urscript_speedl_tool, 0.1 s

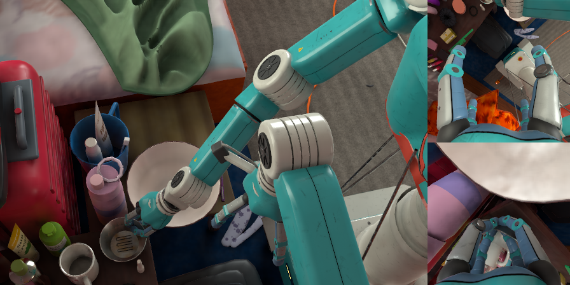R -104 1126 385, -59 80 -11, 21 2 -98, 3, tips 0 -7 124, 8 0 124, 0 9 123, -10 0 123. L 127 700 262, 0 100 0, -24 0 97, 126, tips 0 73 123, 73 0 123, 0 -73 123, -73 0 123. Camera 1489, 6 88 47, 100 -7 0

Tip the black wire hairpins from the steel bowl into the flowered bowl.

speedl(in_tool([0.000, 0.000, 0.000, 0.00, 0.00, 0.00]), a=5) # right
rq_move(255) # right
set_thumb([0.000, 0.060, -0.077]) # right
set_index([-0.072, 0.000, -0.118]) # right
set_middle([0.000, -0.077, -0.116]) # right
set_ring([0.069, 0.000, -0.114]) # right
speedl(in_tool([0.000, 0.000, 0.000, 0.00, 0.00, 0.00]), a=5) # left
rq_move(0) # left
set_thumb([0.000, 0.000, 0.000]) # left
set_index([0.000, 0.000, 0.000]) # left
set_middle([0.000, 0.000, 0.000]) # left
set_ring([0.000, 0.000, 0.000]) # left
